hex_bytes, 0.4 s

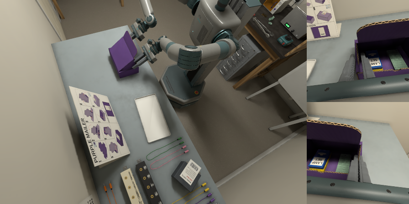R -134 864 821, -76 55 -35, -40 3 92, 2. L -48 863 629, -76 55 -35, -43 -2 90, 20. Base. Camera 960, 10 92 38, 99 -11 0

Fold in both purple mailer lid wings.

8008057FA800800800FF08A76A95F27FA666837D87800800800
